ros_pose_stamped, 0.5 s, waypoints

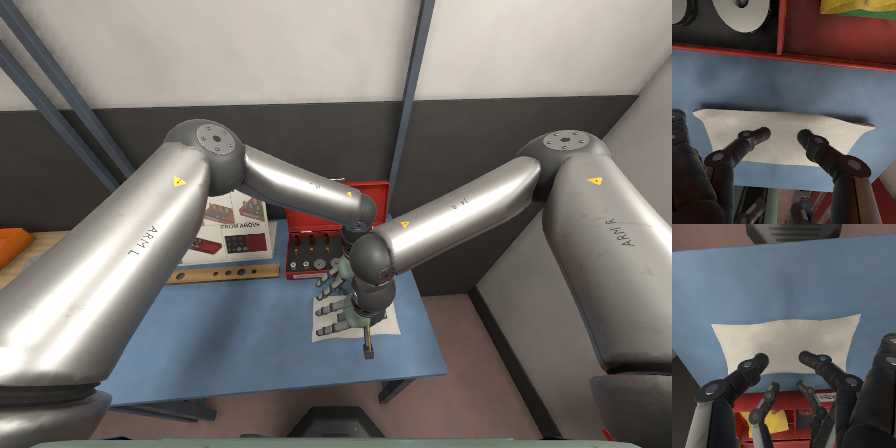R 368 -61 85, 16 1 -99, -9 100 0, 34, tips 0 -27 145, 23 103 129, 0 25 147, -23 103 129. L 470 -52 50, -17 -1 -99, 9 -100 -1, 30, tips 0 25 145, 23 -102 129, 0 -23 147, -23 -101 131. Base. Head 0 45. Camera 137 -1 669, 70 0 -71, 0 -100 0
right_pose: {position: {x: 0.3682, y: -0.0612, z: 0.0852}, orientation: {x: -0.044, y: 0.996, z: 0.003, w: 0.080}}
right_gripper: {position: 0.0338}
right_thumb: {thumb_x: 0.0000, thumb_y: -0.0267, thumb_z: 0.1450}
right_index: {index_x: 0.0230, index_y: 0.1027, index_z: 0.1291}
right_middle: {middle_x: 0.0000, middle_y: 0.0247, middle_z: 0.1466}
right_ring: {ring_x: -0.0230, ring_y: 0.1027, ring_z: 0.1289}
left_pose: {position: {x: 0.4703, y: -0.0518, z: 0.0497}, orientation: {x: -0.995, y: -0.048, z: 0.083, w: 0.000}}
left_gripper: {position: 0.0300}
left_thumb: {thumb_x: 0.0000, thumb_y: 0.0245, thumb_z: 0.1446}
left_index: {index_x: 0.0230, index_y: -0.1024, index_z: 0.1291}
left_middle: {middle_x: 0.0000, middle_y: -0.0231, middle_z: 0.1466}
left_ring: {ring_x: -0.0230, ring_y: -0.1009, ring_z: 0.1308}
base: {forward: 0.0000, left: 0.0000, turn_left: 0.000}
head: {pan: 0.000, tilt: 0.786}

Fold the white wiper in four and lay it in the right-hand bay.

right_pose: {position: {x: 0.3685, y: -0.0595, z: 0.0855}, orientation: {x: -0.031, y: 0.996, z: 0.002, w: 0.084}}
right_gripper: {position: 0.0339}
right_thumb: {thumb_x: 0.0000, thumb_y: -0.0269, thumb_z: 0.1449}
right_index: {index_x: 0.0230, index_y: 0.1027, index_z: 0.1293}
right_middle: {middle_x: 0.0000, middle_y: 0.0249, middle_z: 0.1466}
right_ring: {ring_x: -0.0230, ring_y: 0.1030, ring_z: 0.1287}
left_pose: {position: {x: 0.4682, y: -0.0565, z: 0.0175}, orientation: {x: -0.996, y: -0.034, z: 0.085, w: 0.002}}
left_gripper: {position: 0.0302}
left_thumb: {thumb_x: 0.0000, thumb_y: 0.0247, thumb_z: 0.1445}
left_index: {index_x: 0.0230, index_y: -0.1027, index_z: 0.1288}
left_middle: {middle_x: 0.0000, middle_y: -0.0227, middle_z: 0.1466}
left_ring: {ring_x: -0.0230, ring_y: -0.1032, ring_z: 0.1285}
base: {forward: -0.0001, left: 0.0000, turn_left: 0.000}
